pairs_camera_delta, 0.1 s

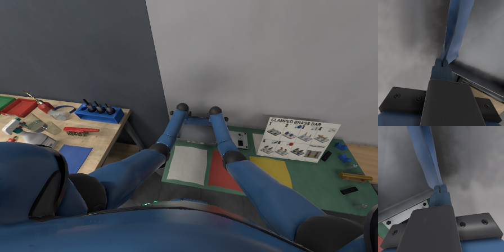R 174 -58 971, 8 10 99, 13 -99 9, 2. L -22 -81 990, 7 10 99, -13 99 -9, 2. Base. Head 9 54. Camera 1731, 0 -58 -81

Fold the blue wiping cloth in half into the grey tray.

R: position x=-2 y=+13 z=+1 rotation rx=+0.1 ry=+0.0 rz=+0.0 grip=-2 | L: position x=-1 y=+12 z=+0 rotation rx=+0.2 ry=+0.0 rz=+0.0 grip=-2 | base forward=+0 left=+0 turn_left=+0.0
